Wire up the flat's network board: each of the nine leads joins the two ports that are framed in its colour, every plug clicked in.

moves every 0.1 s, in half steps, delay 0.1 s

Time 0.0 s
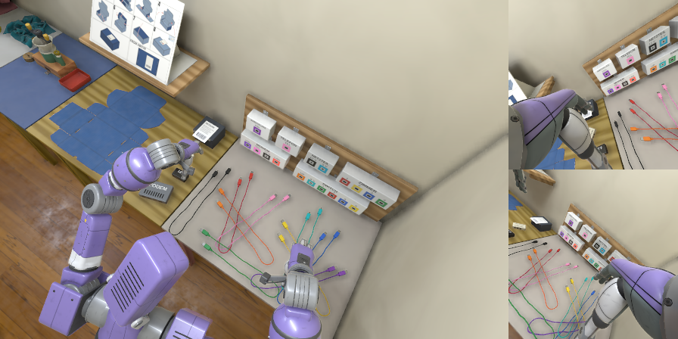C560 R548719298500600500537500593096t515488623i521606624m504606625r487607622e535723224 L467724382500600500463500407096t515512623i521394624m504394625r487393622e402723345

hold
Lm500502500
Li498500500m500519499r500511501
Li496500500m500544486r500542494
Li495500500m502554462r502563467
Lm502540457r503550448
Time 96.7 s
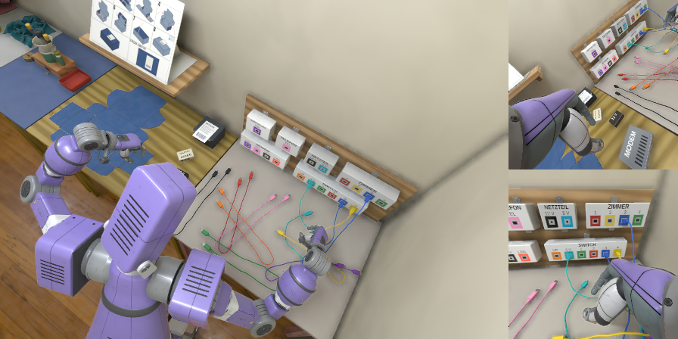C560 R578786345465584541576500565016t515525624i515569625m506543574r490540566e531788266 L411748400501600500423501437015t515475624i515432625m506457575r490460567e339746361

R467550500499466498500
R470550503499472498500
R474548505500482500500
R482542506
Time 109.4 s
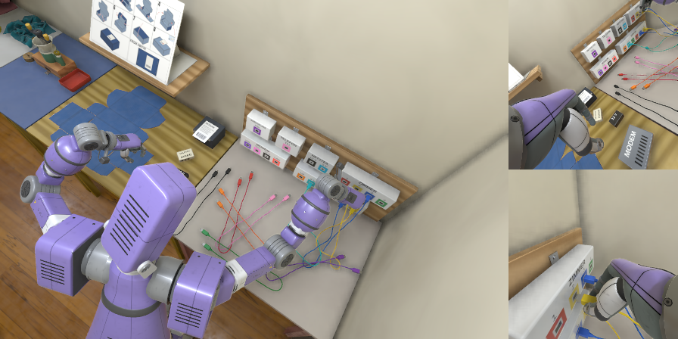C560 R624755375532583545585497447004t517533624i516559626m507545562r490543556e546758317 L411748400501600500423501437015t515475624i515432625m506457575r490460567e339746361

R502498499497500500500
R503498500496500498500
R502498503
R502498506
R502498506
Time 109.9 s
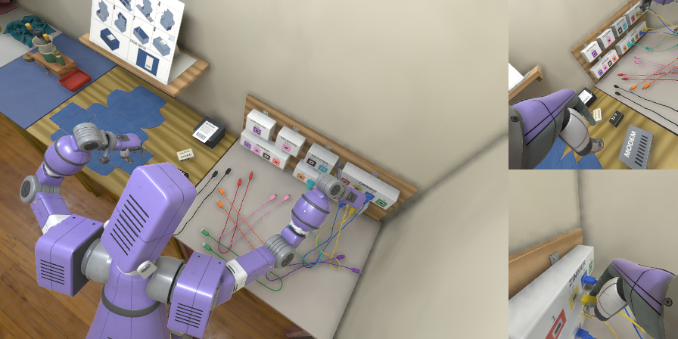C560 R624755375533584544585495447004t517533624i516559626m507545562r490543556e547757318 L411748400501600500423501437015t515475624i515432625m506457575r490460567e339746361

R504500505
R504502505
R504500505
hold
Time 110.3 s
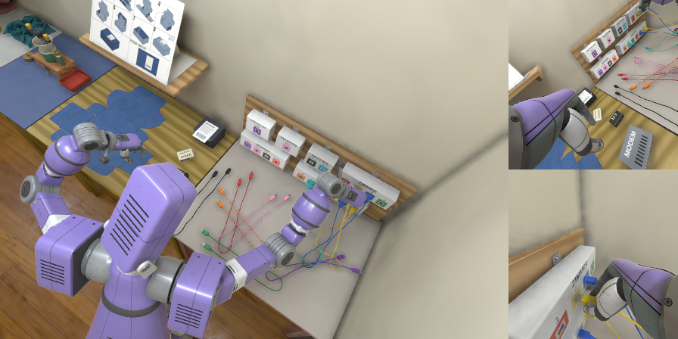C560 R625755376532584544584495447004t516533624i516559626m507545562r490543556e546756319 L411748400501600500423501437015t515475624i515432625m506457575r490460567e339747361

hold
hold
hold
hold
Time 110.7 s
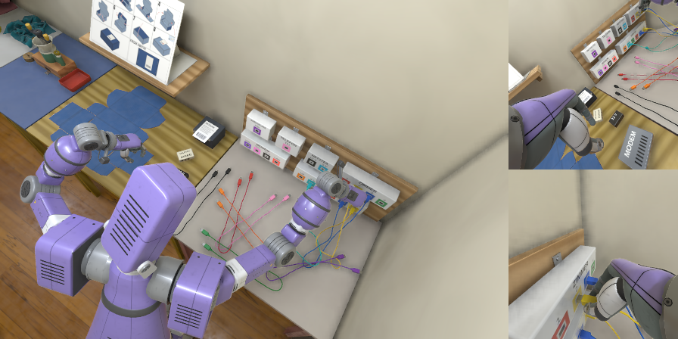C560 R625755376533584544584495447004t516533624i516559626m507545562r490543556e546756319 L411748400501600500423501437015t515475624i515432625m506457575r490460567e339746361

R499500506t502519494i504480492m500500501
R500500510t502524491i505475489
R501502512t503527489i505472486
R502502513t503529487i505469484
R502502513t504532485i507466482
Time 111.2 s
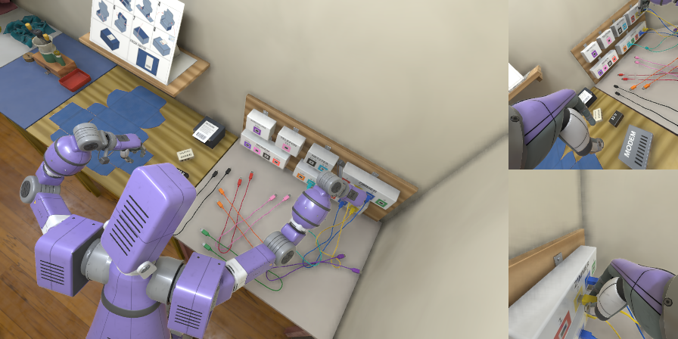C560 R625755377533584544584495446003t515534624i516559626m507545563r490543556e546755319 L411748400501600500423501437015t515475624i515432625m506457575r490460567e339746361

R502502516
R503502518i507467482
R504502519t506531486
hold
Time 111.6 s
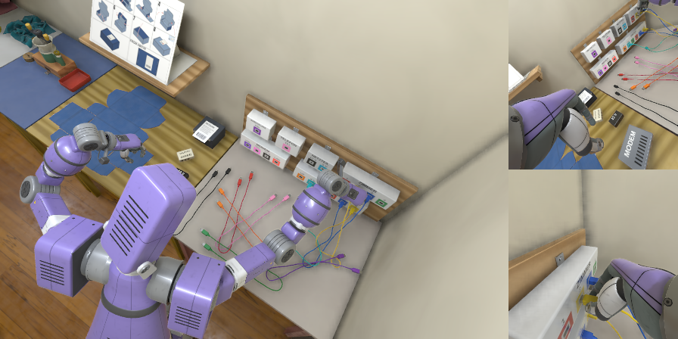C560 R626755378533584543584495446002t514535624i516559626m507545563r490543556e546754321 L411748400501600500423501437015t515475624i515432625m506457575r490460567e339747361

hold
hold
hold
hold
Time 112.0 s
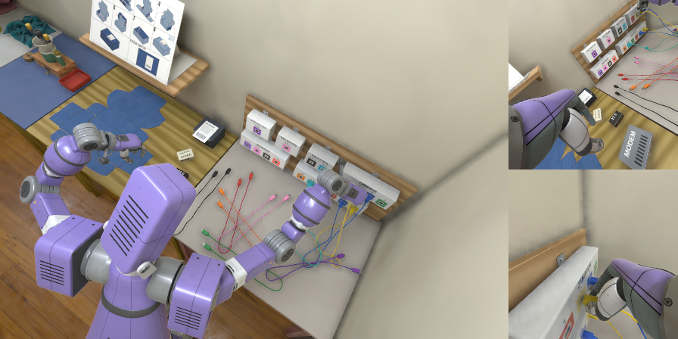C560 R626755378533584543584495446002t514535624i516559626m507545563r490543556e546754321 L411748400501600500423501437015t515475624i515432625m506457575r490460567e339747361

hold
hold
hold
R498500507t505518494i504480492
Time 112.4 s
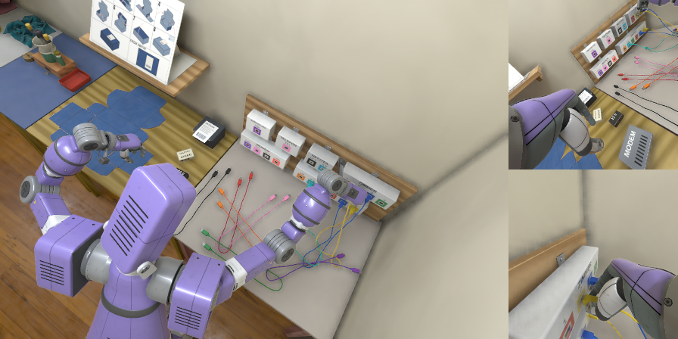C560 R626755378533584543584495446002t514535624i516559626m507545563r490543556e546754321 L411748400501600500423501437015t515475624i515432625m506457575r490460567e339746361

R497500502t500502500i500498500
R497502502t500499500i499500500
R497502502502498499500t500498500i499501500
R495504496509500496500t500498499i500500499
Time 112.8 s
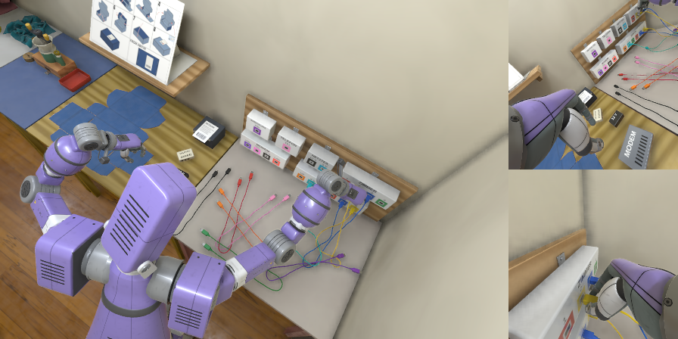C560 R625755378533584544585495447006t514534624i515563627m507545563r490543556e546755320 L411748400501600500423501436015t515475624i515432625m506457575r490460567e339746361

R494506489517500492500t500497500i500501499
R494506485520500490500t500495500i500503499m500500502r500499503
R492506483521500492500i500504499m500498506r500499505
R492508483521500492500t501497500i500502499m500499504r500499505e495540464
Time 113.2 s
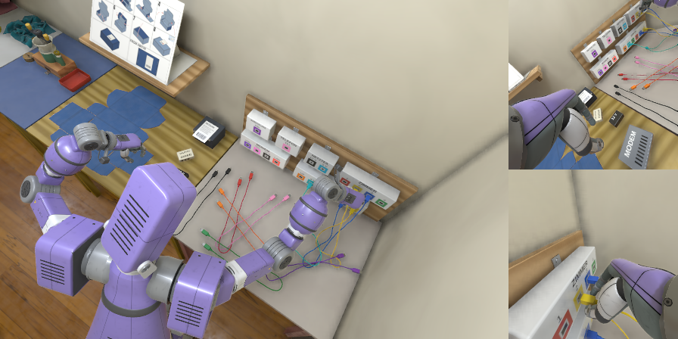C560 R624756376537576553584496446010t514530624i515565626m507545564r490542557e545761316 L411748400501600500423501436015t515475624i515432625m506457575r490460567e339747361

R494508485521500492500m499499506r500499506e495538464
R495506484520500490500i500499500m499500505r500499505
R494506485520502490500m500500505r500499504
R496504491514502495500m500500502
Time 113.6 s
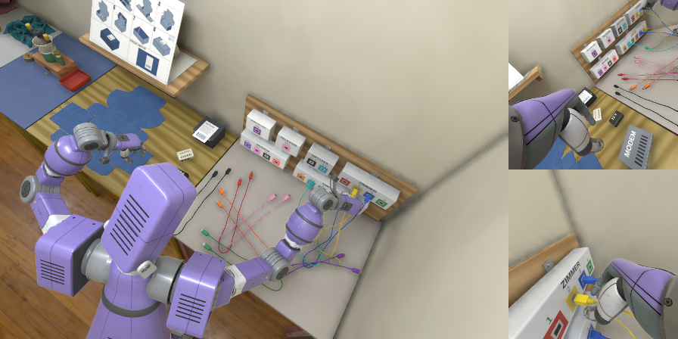C560 R623757373542563565584499446012t515528624i515566625m506543572r490540565e543771307 L411748400501600500423501437015t515475624i515432625m506457575r490460567e339747361

Rm500500502
hold
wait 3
R498500501
R498500504t501501500i500499500
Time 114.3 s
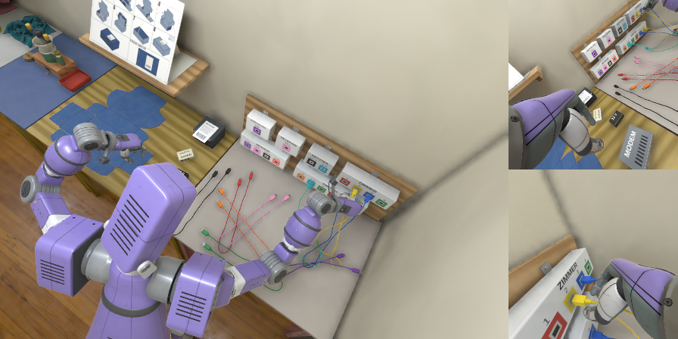C560 R623757373543562566584500445012t515528624i515566625m506543574r490540566e543772307 L411748400501600500423501437015t515475624i515432625m506457575r490460567e339747361

Rt500504500i500497500
Ri500496500
Ri500496500
Rt500503500i500496500
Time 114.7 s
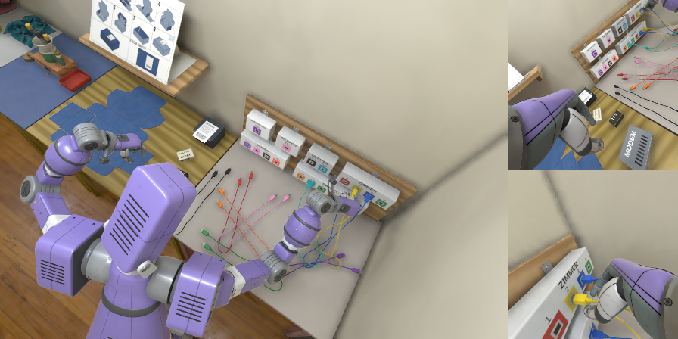C560 R623757373543562566584500445007t515531624i515563625m506543574r490540566e543772307 L411748400501600500423501437015t515475624i515432625m506457575r490460567e339747361

Ri500496500
Rt500503500i500496500
Rt500503500i500496500
Rt500503500i501496500
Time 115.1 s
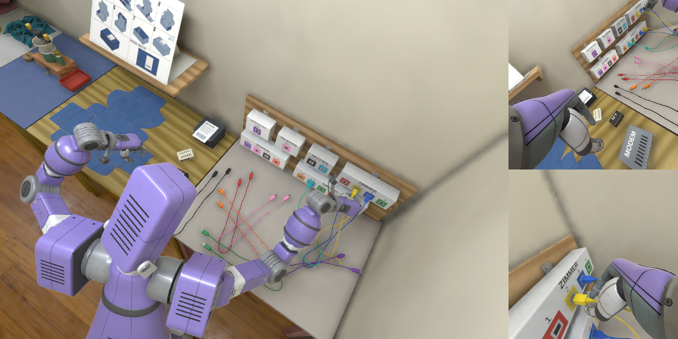C560 R623757373543562566584500445001t515534624i516558625m506543574r490540566e543772307 L411748400501600500423501437015t515475624i515432625m506457575r490460567e339747361

Rt500503500i501496500
Rt500503500i500498500
Rt501506498i501493497m500500499
Rt501512496i502487495m500500497r500500497
Rt502515494i503484493
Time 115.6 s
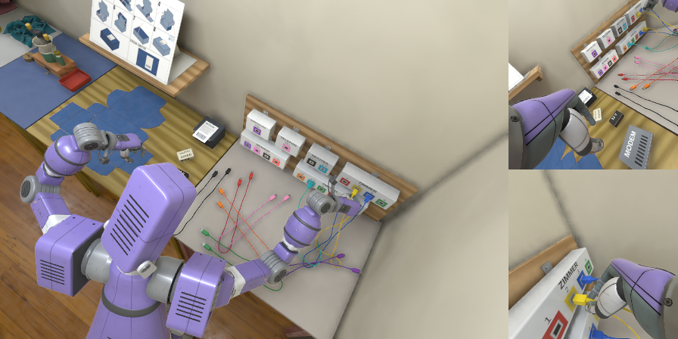C560 R623757373543562566584500445000t515537624i516555625m506543573r490540565e543772307 L411748400501600500423501437015t515475624i515432625m506457575r490460567e339747361

Rt502516494i503483493m500500497r500500497
Ri503483493m500500497r500500497
Rt501516494i503482493m500500497
Rt501517494m500500497r500500497
Rt502518493i504482492m500500497r500501497
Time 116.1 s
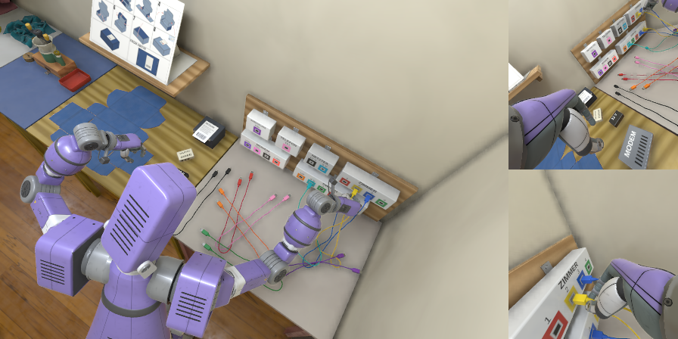C560 R623757373543562566584500445000t515538624i516554625m506544568r490540559e543772307 L411748400501600500423501437015t515475624i515432625m506457575r490460567e339747361

R501498502i504481492m500500497
R501496502t502519492i504480491m500500497r500501498
R502496503t502520492m500500497r500501498
R503496508t503522491i505477489m500501498
R504496512t503525489i505475487m500501498r499501499
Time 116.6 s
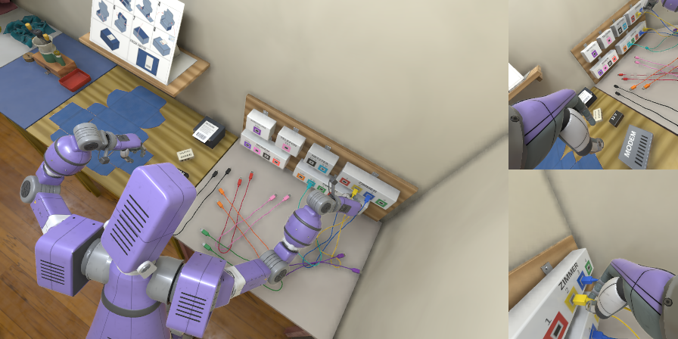C560 R623756373543562566584500445000t515538624i516554625m506544564r490542557e543772308 L411748400501600500423501437015t515475624i515432625m506457575r490460567e339747361

R504498515t504526488i506473486
R506502518
R506502521502498499500r500501500
R506502521
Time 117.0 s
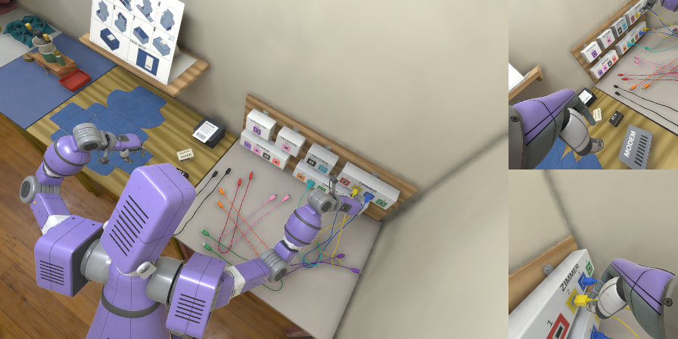C560 R623756374543562565583500445000t513539623i516554625m506545563r489543556e543771309 L411748400501600500423501437015t515475624i515432625m506457575r490460567e339747361

hold
hold
hold
hold
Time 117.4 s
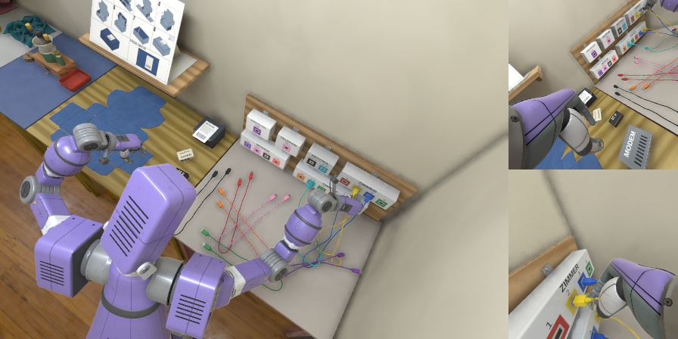C560 R624757373544562565583500444000t510544621i517551624m506545563r489543556e543771309 L411748400501600500423501437015t515475624i515432625m506457575r490460567e339747361

hold
R501502504500500500500
hold
hold
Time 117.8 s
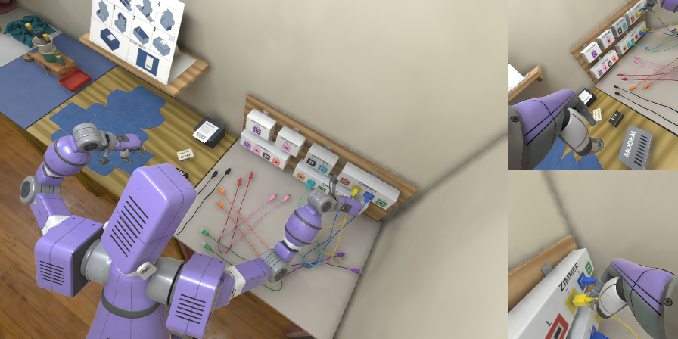C560 R624757373544562565583500444000t510544621i517550624m506545562r489543556e543771308 L411748400501600500423501436015t515475624i515432625m506457575r490460567e339746361

Rt508520491i505478488
R500500500500500500500
hold
hold
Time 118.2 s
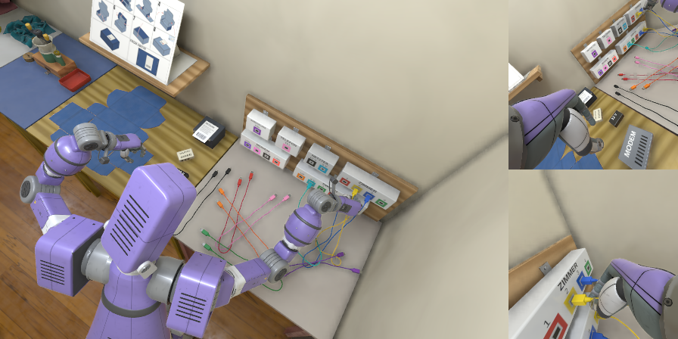C560 R624757373544563564582500443000t510545621i517550624m506545562r489543556e543771308 L411748400501600500423501436015t515475624i515432625m506457575r490460567e339747361

hold
Rt509518492
R500500500
hold
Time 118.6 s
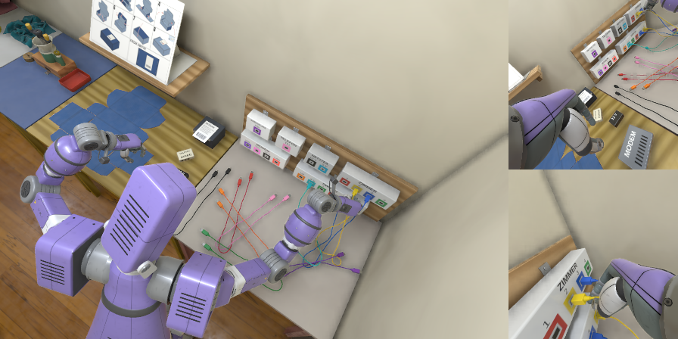C560 R624757373544562564583500443000t508547620i518545622m506545562r489543556e543772308 L411748400501600500423501436015t515475624i515432625m506457575r490460567e339747361

hold
hold
hold
R500496510500498500500t509512495i503488493m500500502r500499501
R501492522502496499500t508497501i500503500m500500504r500498504
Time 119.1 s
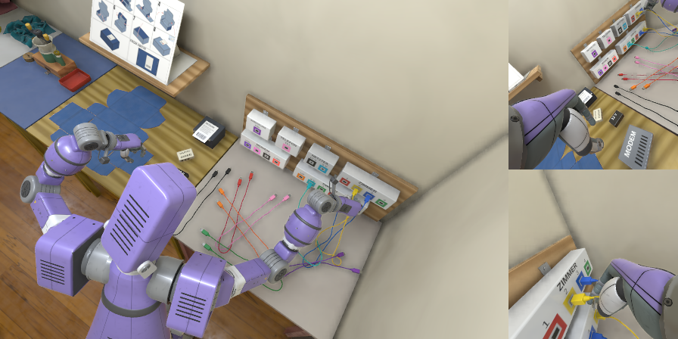C560 R624757373544563564583500444000t508547620i518545622m506545563r489543556e543771308 L411748400501600500423501437015t515475624i515432625m506457575r490460567e339747361

R500492523t507484504i498517503m500500506r501497509
R500492520503496498500t507481504i497520503m500499509
Ri497523504r500499505
R507506512t502493501i497520504m500499505r500500502
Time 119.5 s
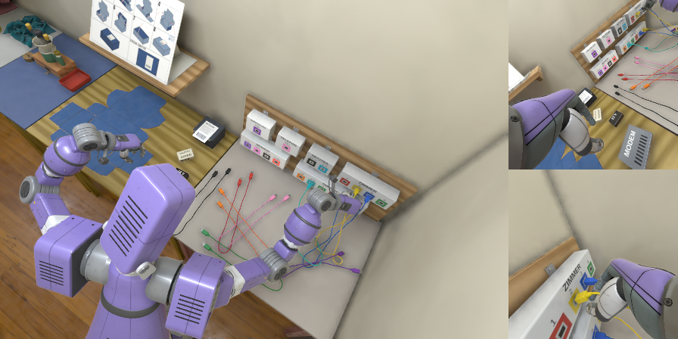C560 R623755375543562566584500445006t515530624i516557622m506544572r490540565e543771309 L411748400501600500423501437015t515475624i515432625m506457575r490460567e339747361

Ri497518504m500500503
Ri498518504m500500503
R509500508i498517503
R503508498i500501500m500500499
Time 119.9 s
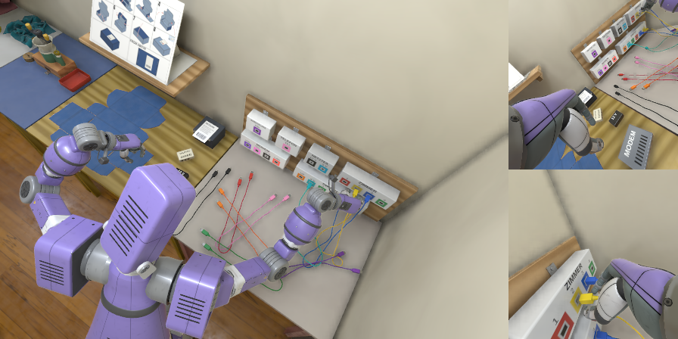C560 R624756376543561566584500445017t515528624i514576627m507544576r490540566e543771310 L411748401501600500423500436015t515475624i515432625m506457575r490460567e339747361

R495504484i501492499
R494504482i501490499
R498504487
hold
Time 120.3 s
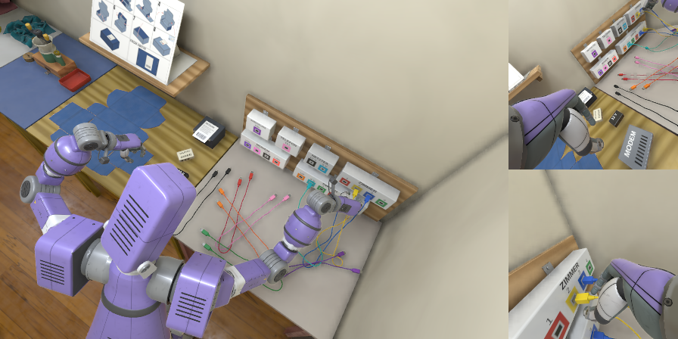C560 R623757373543561566584500446013t515528624i515567626m507544574r490540566e542772307 L411748400501600500423501437015t515475624i515432625m506457575r490460567e339747361

hold
Ri500499500
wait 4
R502498496
R505496494t500502500i500497500
Rt500504500i500494500
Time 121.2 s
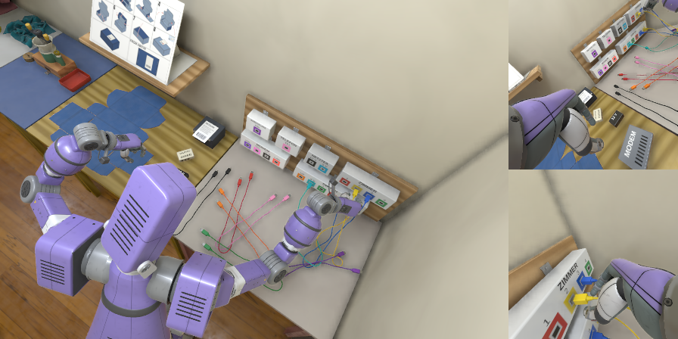C560 R624756372543561566584500446011t515528624i515565626m507544574r490540566e543772307 L411748400501600500423501437015t515475624i515432625m506457575r490460567e339747361

Rt500504500
R500500500t500504500i501494500
Rt500504500i501494500
Rt500504500i501494500
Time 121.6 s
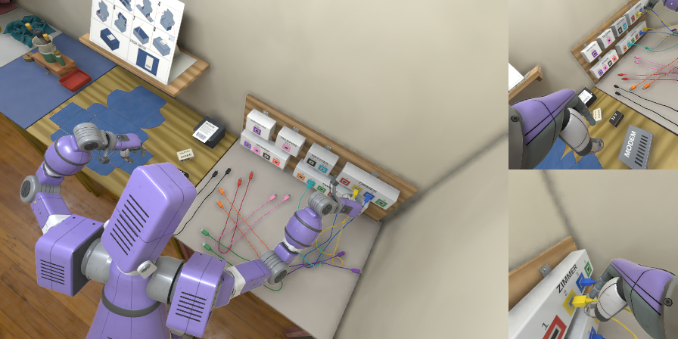C560 R624756372543561566584500446002t515533624i516558626m507544574r490540566e543772307 L411748400501600500423501437015t515475624i515432625m506457575r490460567e339747361

Rt500504500i501494500
Rt500504500i501495499
Rt500505498i501493497
Rt501514495i502485494m500500497r500500498
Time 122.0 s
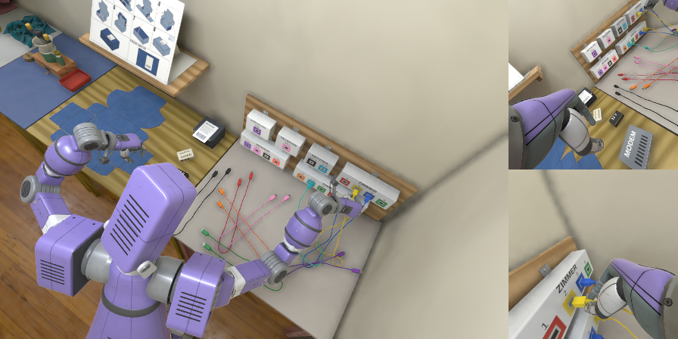C560 R624756372543561566584500446000t515535625i517554626m507544574r490540566e543772307 L411748400501600500423501437015t515475624i515432625m506457575r490460567e339747361

Rt503523490i504477489r500500497
Rt503525489i505474487m500500497
Rt503525489m500500497r500500497
Rt503525489m500500497r500500497
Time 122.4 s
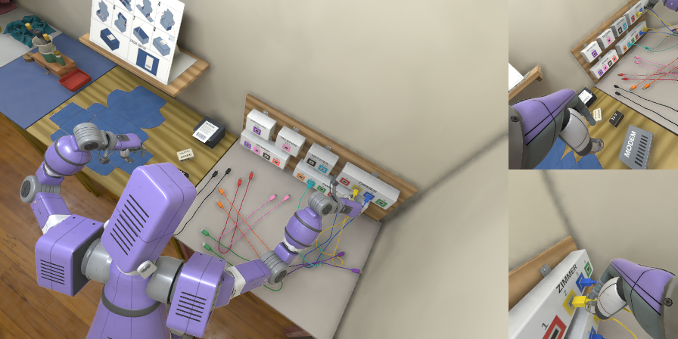C560 R624756372543561566584500446000t515537624i517553625m507544571r490540563e543772307 L411748400501600500423501437015t515475624i515432625m506457575r490460567e339747361

Rt503526489i505473486m500500497
Ri505472486m500500497r500500497
Rt503527488m500500497
R497500502m500500497r500501497
R495500506i505471485m500500497
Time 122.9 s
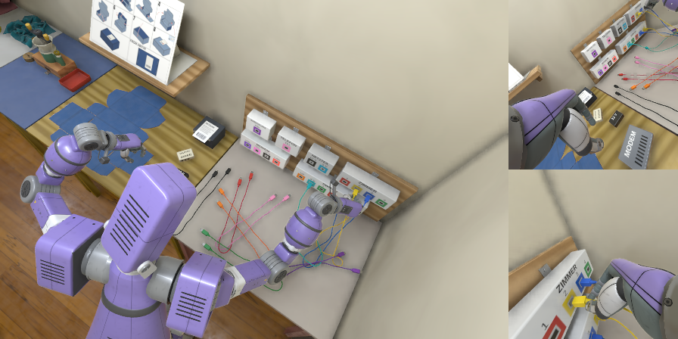C560 R624756372543561566584500445000t515537624i517553626m507544566r490540558e543772307 L411748400501600500423501437015t515475624i515432625m506457575r490460567e339747361

R494500509
R498498511m500501498r499501499
R501498514
R502500516
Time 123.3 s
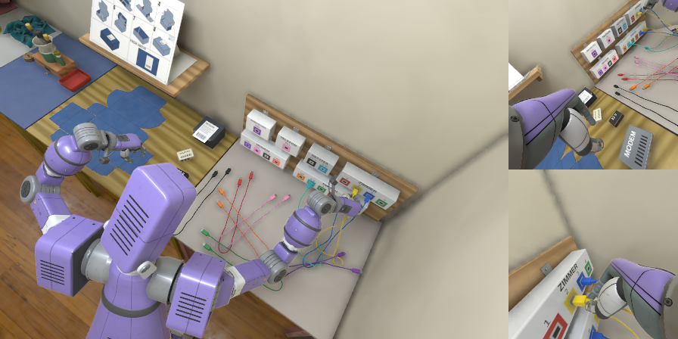C560 R623756373543562566584500445000t515537624i517553626m507545563r490542556e543772308 L411748400501600500423501437015t515475624i515432625m506457575r490460567e339747361

R504502519
R504502522t504527488r500501499
hold
hold
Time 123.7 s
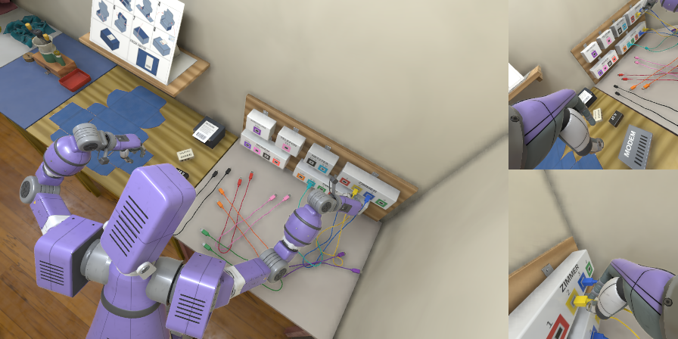C560 R623756373544562565583500445000t514538624i516554626m507545563r489542556e543771309 L411748400501600500423501437015t515475624i515432625m506457575r490460567e339747361

hold
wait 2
R506506521
R504508522
hold
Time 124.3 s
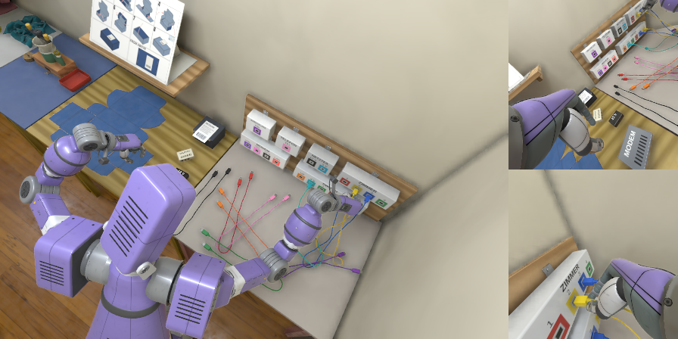C560 R623756374544562565583500444000t513538623i516554626m507545563r489543555e543771309 L411748400501600500423501437015t515475624i515432625m506457575r490460567e339747361

hold
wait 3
R505504524
R506506525
R505506526
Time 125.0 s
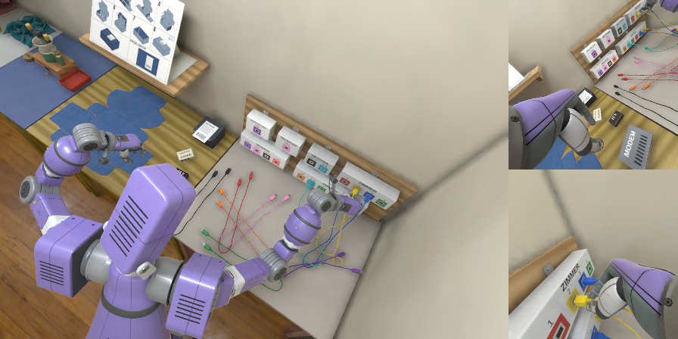C560 R624756374544562565583500444000t513538623i516554626m507545563r489543555e543771310 L411748400501600500423501437015t515475624i515432625m506457575r490460567e339747361

hold
hold
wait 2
R500502513
R498502507
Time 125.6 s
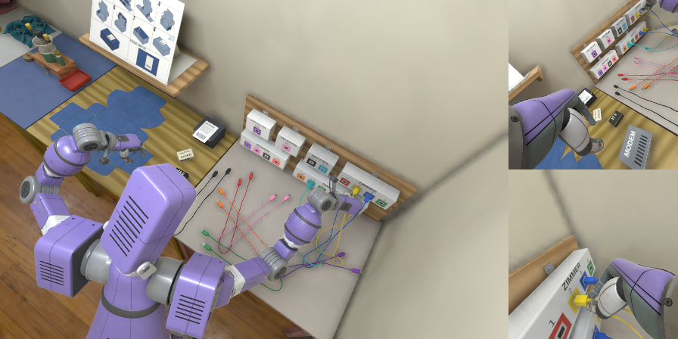C560 R624756375544562565583500444000t513538623i516554626m507545563r489543555e543771310 L411748400501600500423501437015t515475624i515432625m506457575r490460567e339747361

Rt504517493i504479490m500500502r500499503
Rt502500499i501498498m500499506r501497506
Rt501488501i499512499m500499510r501498506
Rt501486501i499514499r500499506
